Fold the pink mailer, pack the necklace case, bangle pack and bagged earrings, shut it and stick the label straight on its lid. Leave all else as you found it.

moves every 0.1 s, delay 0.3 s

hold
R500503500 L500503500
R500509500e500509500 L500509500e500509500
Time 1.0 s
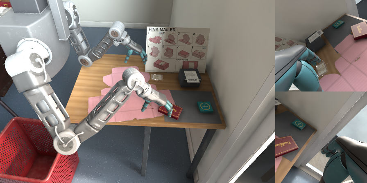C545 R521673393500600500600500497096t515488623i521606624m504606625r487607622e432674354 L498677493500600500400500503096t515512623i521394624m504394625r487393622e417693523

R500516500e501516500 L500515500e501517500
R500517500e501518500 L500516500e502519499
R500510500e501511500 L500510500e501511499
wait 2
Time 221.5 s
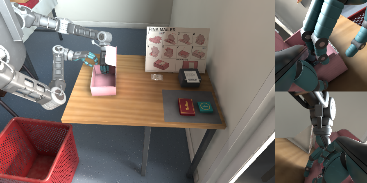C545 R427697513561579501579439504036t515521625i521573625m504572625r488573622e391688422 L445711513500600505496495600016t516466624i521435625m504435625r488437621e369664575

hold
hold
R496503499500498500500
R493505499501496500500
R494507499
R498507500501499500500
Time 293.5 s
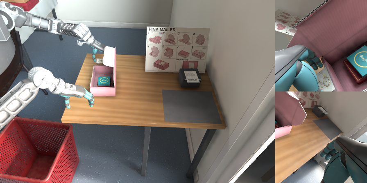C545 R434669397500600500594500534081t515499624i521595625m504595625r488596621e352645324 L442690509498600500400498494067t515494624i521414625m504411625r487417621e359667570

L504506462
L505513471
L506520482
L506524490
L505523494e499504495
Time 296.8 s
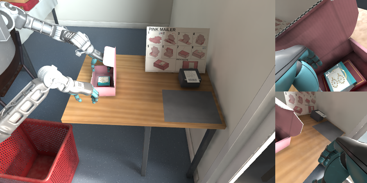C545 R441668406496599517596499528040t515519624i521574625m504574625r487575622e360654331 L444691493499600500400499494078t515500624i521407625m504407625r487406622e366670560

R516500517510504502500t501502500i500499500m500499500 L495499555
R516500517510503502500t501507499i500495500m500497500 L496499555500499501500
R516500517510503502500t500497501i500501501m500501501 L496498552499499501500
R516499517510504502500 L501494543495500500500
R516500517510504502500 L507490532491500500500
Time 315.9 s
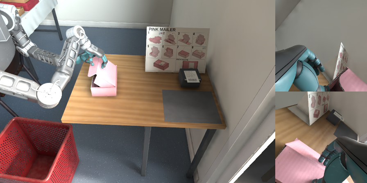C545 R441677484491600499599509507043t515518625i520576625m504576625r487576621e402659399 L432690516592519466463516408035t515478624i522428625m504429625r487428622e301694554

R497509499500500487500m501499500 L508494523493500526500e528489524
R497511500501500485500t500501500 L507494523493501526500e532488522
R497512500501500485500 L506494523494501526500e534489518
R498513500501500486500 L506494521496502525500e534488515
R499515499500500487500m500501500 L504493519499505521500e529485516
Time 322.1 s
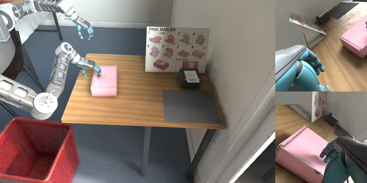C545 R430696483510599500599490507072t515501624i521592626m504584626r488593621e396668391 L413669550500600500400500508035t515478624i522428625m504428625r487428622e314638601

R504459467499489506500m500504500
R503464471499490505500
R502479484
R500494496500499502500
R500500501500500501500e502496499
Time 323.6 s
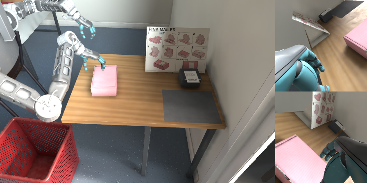C545 R442674474500600500596500529076t515501624i521592626m504592625r488593621e415658381 L419669554500600500400500503035t515478624i522428625m504428625r487428622e318638600

B564482541
B565480542
B564478542
B560477540
B555477536
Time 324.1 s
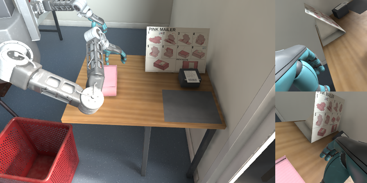C545 R473674490500600500591500542076t515501624i521592626m504592625r488593621e458658394 L438669566500600500401500488035t515478624i522428625m504428625r487428622e331638597

B548479532
B539482527
B529485520
B519490513
B509495506
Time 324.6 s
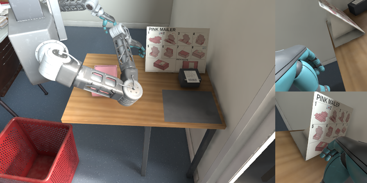C545 R496674502500600500585500553076t515501624i521592626m504592625r488593621e490658404 L453669574500600500403500477035t515478624i522428625m504428625r487428622e341638593

hold
hold
hold
R501500500
hold
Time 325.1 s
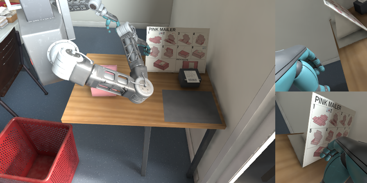C545 R502674506500600500583500555076t515501624i521592626m504592625r488593621e502658408 L456669576500600500404500474035t515478624i522428625m504428625r487428622e346638590

hold
hold
hold
R519500488501494497500t500504500i500498500m500496500r500496500
R538501475503489493500t500513500i500489500m500488500r500488500
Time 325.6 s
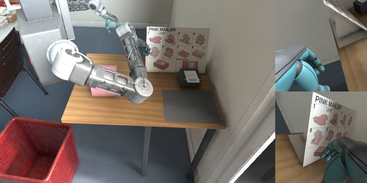C545 R502674505500600500583500555076t515501624i521592626m504592625r488593621e502658408 L456669575500600500404500474035t515478624i522428625m504428625r487428622e346638590

R548502467504486491500m500488500r500488500
R547502468504486491500t500512500i500490500m500488500r500488500
R546501470504486492500t500510500i500489500m500488500r500488500
R546502470504486492500t500510500i500488500m500489500r500489500
R547502469504486492500t500509500i500494500m500495500r500495500e488483456
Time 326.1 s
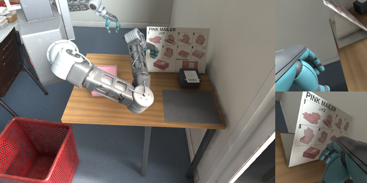C545 R520674495511599506571488569052t515514624i521581626m504580625r488580621e501655387 L456669575500600500404500474035t515478624i522428625m504428625r487428622e346638590

R547502469504486492500t500502500i500495500m500496500r500496500e488483462
R547501469504486492500t500503500e489483468
R546502470504486492500t500502499i500495499m500497499
R547502470504486491500t500502500i500499500m500499500
R547502469504486491500
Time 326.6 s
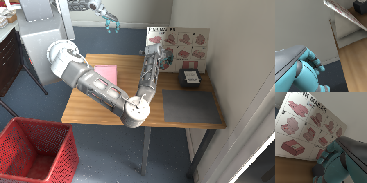C545 R545675480521596517549475583031t515523624i521570626m504569626r488569622e496647366 L456669576500600500404500474035t515478624i522428625m504428625r487428622e346638590

R546502469504487491500
R545501470504487492500
R545503472504486492500
R544504474504486491500
R536509482508488491500
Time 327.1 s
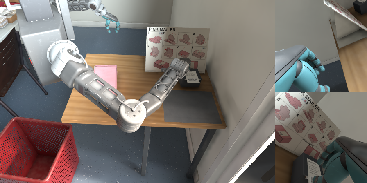C545 R567676466529591529526463589028t515525624i521569626m504568625r488568622e493643360 L456669575500600500404500474035t515478624i522428625m504428625r487428622e346638590

R526517493512491491500
R513528507518495490500
R504533517521499490500
R500525514515501494500
R500510506
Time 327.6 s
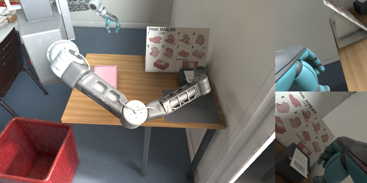C545 R587680459535580549501447585028t515525624i521569626m504568625r488568622e495653369 L456669575500600500404500474035t515478624i522428625m504428625r487428622e346638590

hold
hold
R498512502509500500500
R498522504519501500500
R497527506521501500500
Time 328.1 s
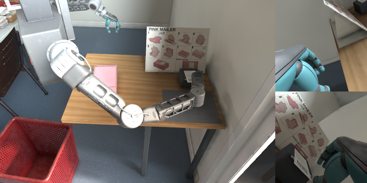C545 R587688463540568562497433574028t515525624i521569626m504568625r488568622e491665377 L457669575500600500404500474035t515478624i522428625m504428625r487428622e346638590

R499520508517501500500
R500512510512501500500
R500505513507500500500
R500502514504500500500
R500501513503500500500
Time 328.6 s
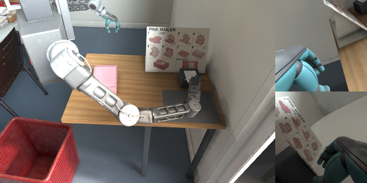C545 R586697467540547579499414552028t515525624i521569626m504568625r488568622e488676391 L456669576500600500404500474035t515478624i522428625m504428625r487428622e346638590

R500501509502500500500
R500500503501500500500
hold
hold
Rt500505500i500493500m500495500r499495500
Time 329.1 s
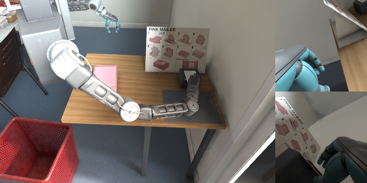C545 R586697472540543581499412547028t515525624i521569626m504568625r488568622e488676396 L456669576500600500404500474035t515478624i522428625m504428625r487428622e346638590

hold
Rt500505500i500493500m500494500r500495500
Rt500504500i500493500m500494500r500495500
Rt500504500i500493500m500494500r500495500
Rt500504500i500493499m500494500r500495500
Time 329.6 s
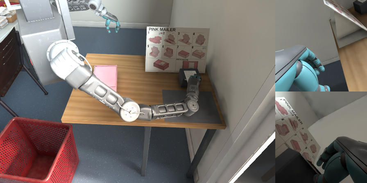C545 R586697472540543581499412547018t515530624i521562626m504563626r487564622e488676396 L456669576500600500404500474035t515478624i522428625m504428625r487428622e346638590

Rt500504500i500492499m500494500r500495500
Rt500505500m500494500r500495500
Rt500505500m500495500r500495500
Rt500503499m500499499r500491500
Rt500509496i499494497m500499498
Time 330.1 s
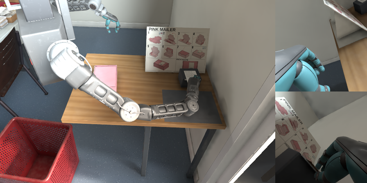C545 R586697472540543581499412547003t515535625i522553626m504554626r487556622e488676396 L456669576500600500404500474035t515478624i522428625m504428625r487428622e346638590

Rt501514495i498490496m500498498
Rt502516494i498489495m500497498
Rt502514495i499488495m500497499
Ri499487495m500497499
hold
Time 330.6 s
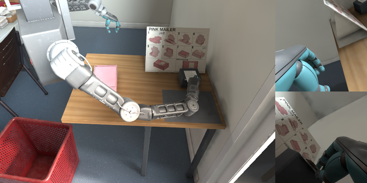C545 R586697472540542581499412547000t515539623i521553626m504551624r487547622e488676396 L456669576500600500404500474035t515478624i522428625m504428625r487428622e346638590

Ri499487495
Rt502515494i500486494m501497498
R500499500t502517493i500485493m501496498
R500497500t502518493i499484493
R500495501
R499493502i496486494
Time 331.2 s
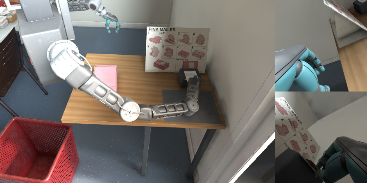C545 R586696472540542581499412547000t516539623i522552626m504550624r487547622e488676396 L456669576500600500404500474035t515478624i522428625m504428625r487428622e346638590

R498490503
R498487503
R499482504m500495497
R500479504
R500477504t502514495i495490495
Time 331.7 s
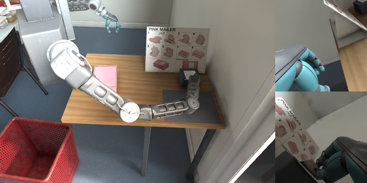C545 R586692473540543581499412547000t516540623i524549625m505551624r487547622e488676394 L456669576500600500404500474035t515478624i522428625m504428625r487428622e346638590

R500476502t502511496i496491496
R500472498t502510496m500495497
R500470494i499491496
R500479495
hold
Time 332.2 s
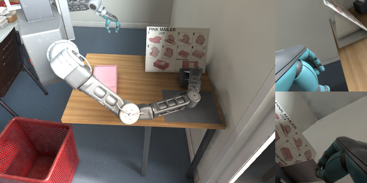C545 R586682475540543581499412547000t515540623i521550625m504551624r487547622e488676392 L456669576500600500404500474035t515478624i522428625m504428625r487428622e346638590

hold
R500500501
hold
hold
R492495491491500503500
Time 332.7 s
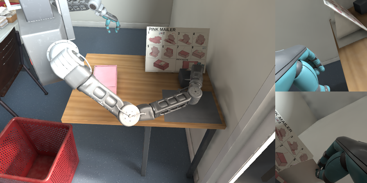C545 R586675474540543581499412547000t515539623i520550625m504551624r487547622e488674388 L456669576500600500404500474035t515478624i522428625m504428625r487428622e346638590

R484490482481500507500
R480488475477500508500t502512496
R480489476477500509500t503514495i499490496m501495498e504453447
R480489480477500509500t503516494i499488495m501494497e505448456
R481490479477500509500t503517493i499487494e504449466
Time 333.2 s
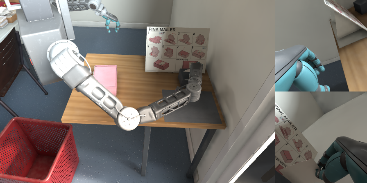C545 R581672467537562570504424565000t515539623i520550625m504551624r487547622e488666372 L456669575500600500404500474035t515478624i522428625m504428625r487428622e346638590

R480491478477500509500m501493497
R482491479479500508500
R488494487486500505500
Rt503514495i502489495m500495497
Rt502512496i503490496m499496497
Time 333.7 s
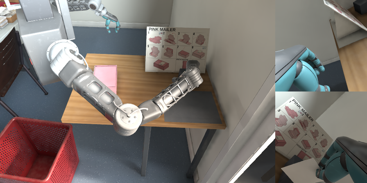C545 R571669456527587541513454588000t514540623i518550625m505550624r487547622e490646357 L456669575500600500404500474035t515478624i522428625m504428625r487428622e346638590

Rt502511497m499496498
hold
Rt501511496i499491496
hold
R500500501
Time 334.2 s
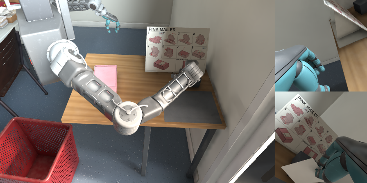C545 R569668453525591534514462592000t516539624i522550625m504550624r487547622e490641355 L456669575500600500404500474035t515478624i522428625m504428625r487428622e346638590

hold
hold
hold
B498502497
B491505490
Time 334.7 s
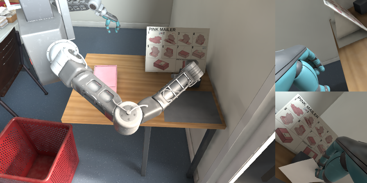C545 R569668453524591534514462592000t516539624i522550625m504550624r487547622e491641355 L456669576500600500404500474035t515478624i522428625m504428625r487428622e346638590

B481510479
B471516468
B462520457
B454523449
Rt500511496i499492497m501495497 B446524442
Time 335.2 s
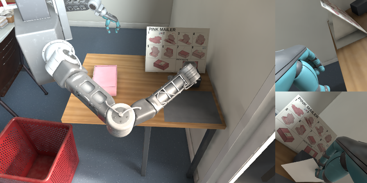C545 R562667444526591532519462591000t516539624i522550625m504550624r487547622e477641350 L455669572500600500402500479035t515478624i522428625m504428625r487428622e345638593

B440524437
B436523434
B434520433
B435516434
B438512437
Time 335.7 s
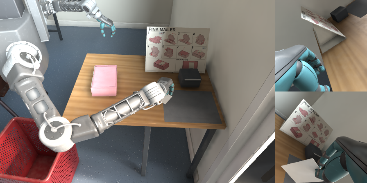C545 R529668412532591527535462586000t516539624i522550625m504550624r487547622e435641337 L448669558500600500400500498035t515478624i522428625m504428625r487428622e344638598

B443508443
B450505450
B459503459
B469501469
B480500480
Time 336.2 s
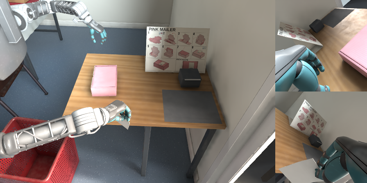C545 R476668373538591519555462574000t516539624i522550625m504550624r487547622e361641323 L433669534500600500402500522035t515478624i522428625m504428625r487428622e343638599

B491499490
hold
hold
hold
hold
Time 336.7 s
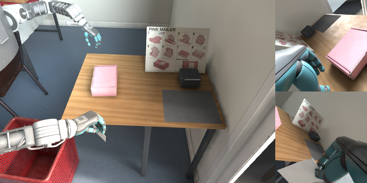C545 R461668363539591516560462571000t516539624i522550625m504550624r487547622e342641321 L429669527500600500404500528035t515478624i522428625m504428625r487428622e343638598

hold
hold
hold
hold
hold
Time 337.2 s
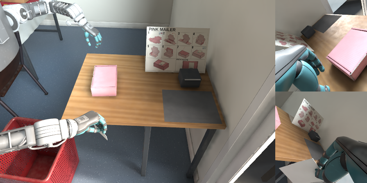C545 R462668363539591516560462571000t516539624i522550625m504550624r487547622e343641321 L429669527500600500404500528035t515478624i522428625m504428625r487428622e343638597

hold
R497499522500504500500m500494496
R494499544500508500500
R492499556500510500500t500512496
R492499555500510500500t500514495i498490496
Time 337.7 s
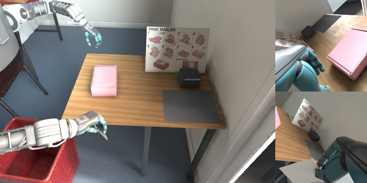C545 R462668364539591516560462570000t516539624i522550625m504550624r487547622e343641321 L429669527500600500404500528035t515478624i522428625m504428625r487428622e343638597

R492498555500510500500t500517494i498489495m501494496
R492499555500509500500t501518493i498488494m501493496
R492499555501510499500t501518493i498487494
R492499555501510499500
R492498554500510500500
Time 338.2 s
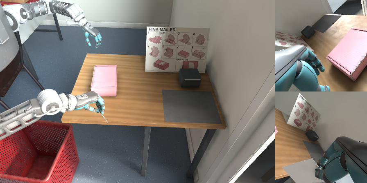C545 R456667394540591508572463558000t515539624i521550625m504549623r487547622e347643324 L429669527500600500404500528035t515478624i522428625m504428625r487428622e343638597

R493498554500510500500
R493498554500510500500i503485494
R492498555500510500500e536520540
R492499555500510500500e536516544
R493499554500510499500
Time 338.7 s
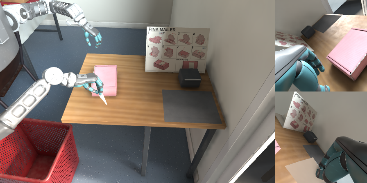C545 R452667420542591502581462545000t514539624i517550625m504548623r487547622e359654334 L429669527500600500404500528035t515478624i522428625m504428625r487428622e343638597

R493499554500510500500
R492499555500510500500
R492499555500510500500t501516494i503487494m501495497
R492499554499509499500t500514495i503488495m501496498e523500558
R492500550499509498500t500516494m501495498e518496554
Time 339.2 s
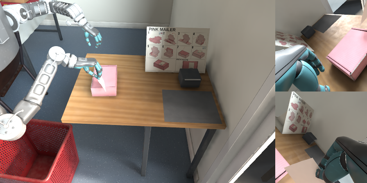C545 R447666451541591494588462528000t514539624i517550625m504548623r487547622e379664365 L429669527500600500404500528035t515478624i522428625m504428625r487428622e343638597

R493502545499509495500t499514495i497494498m501494497e512496550
R494505534498509490500t499513495
R496509524496509486500t499512496
R498512514494509481500i499492497
R499514508493508478500
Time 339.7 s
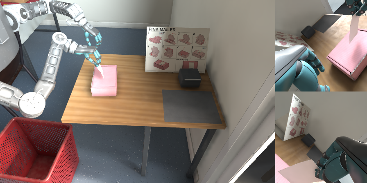C545 R443666475546587485589456513000t515539624i521549625m505549624r487547622e386663392 L429669527500600500404500528035t515478624i522428625m504428625r487428622e343638597

R499515505493508476500
R499514505494508478500e500500515
R499509504496505486500
Rt500514495
Rt500513496
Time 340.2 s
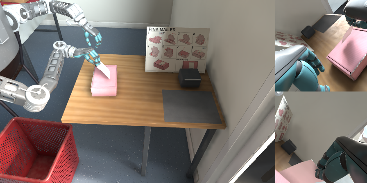C545 R443672479571562468567426507000t515538624i521549625m505549624r487547622e386664401 L429669527500600500404500528035t515478624i522428625m504428625r487428622e343638597

hold
R500501500500500499500 L502501499500501500500
R499507499500500495500e494508498 L511504490500508500500e515524489
R499513497501500491500e489516497 L522508479500516500500
R499518495501500490500t501514495e486520498 L529511470500521500500
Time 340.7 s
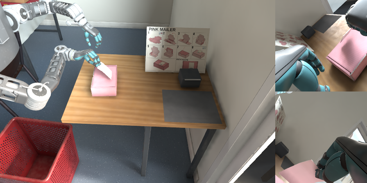C545 R443673479574558466564423507000t515538624i521549625m505549624r487547622e386664402 L430669527500600500404500529035t515478624i522428625m504428625r487428622e343638597

R499519496501500490500t501513495e485520499 L532512468500523500500
R497520499500500491500e483520501 L533512468500524500500
R496520500500500493500e482520502 L534512468500524500500
R494519500e482519502 L534512467500524500500
R492518500500500498500e482518501 L533512467500525500500
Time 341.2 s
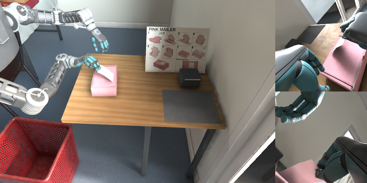C545 R443681478582546466550414505000t515538624i521549625m505549624r487547622e379673402 L444675513499600500420499560035t515478624i522428625m504428625r487428622e362657584

R491516500e485514501 L533512468500525499500
R491516500 L533512469500524499500
R493514499 L534512468500524499500
R495511499e491507500 L534512468500524500500
R497507499e492507500 L525509476501518500500
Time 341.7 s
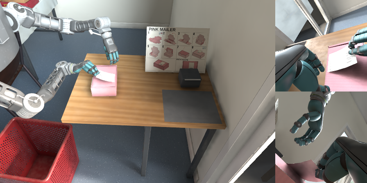C545 R439690478584542466547412505000t515538624i521549625m505549624r487547622e371681403 L462681497499600501454499589035t515478624i522428625m504428625r487428622e382661563

L511504489
L502502499500501499500
hold
hold
L499501499
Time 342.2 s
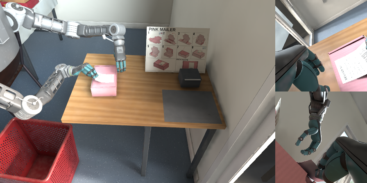C545 R437693477584542466547412505000t515538624i521549625m505549624r487547622e368684403 L472685487499600502477498597035t515478624i522428625m504428625r487428622e393658549

L489506494
L479512487
L474516484
L476516485
Rm500496498 L484515492
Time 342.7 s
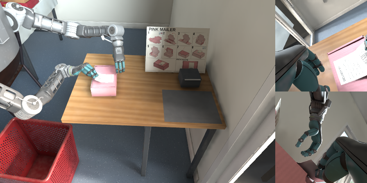C545 R437693477584542466547412505000t515538624i521549625m505549624r487547622e368684403 L470686486500600502477498597035t515478624i522428625m504428625r487428622e392659549

L492515497
L497514500
L499512500
L500511500
L499514501i499499501
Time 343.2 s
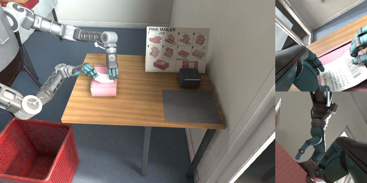C545 R437693477584542466547412505000t515538624i521549625m505549624r487547622e368684403 L461695481500600502477498597035t515478624i522428625m504428625r487428622e386666552

L499515501m499498501
Lt499499500m499498502
hold
Li499497501m500497502
Rt501510497i500495498m500497498 Li499496501
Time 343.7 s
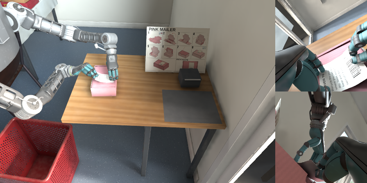C545 R437693477584542466547412505000t515538624i521549625m505549624r487547622e368684403 L462696480500600500477500597035t515479624i521430625m504430624r487428622e386666552

Rt500503499i500498499m500499499 Lt499497500m500496502
Rt500499500i500501500m500501500r500501500 Li499495501
Rt500497500i500505501m500503500r500504500 Lm499495502
Rt500496499i500507501m500506500r500506500 Li499495501
Rt500492500i500516501m500510501r500512500 Lt498497500i499494502
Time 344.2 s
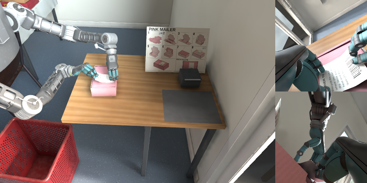C545 R437693477584542466547412505000t515537624i521548625m505550624r487547622e368684403 L462696480500600500477500597035t516479624i521430625m504430624r487428622e386666552

Rt500491500m500509502 Lm500495503
Rt500492500i500510499m499507501r500508500
Rt500495500i500503499r500505500 Lm500494503
Lt499497500i499493501
hold
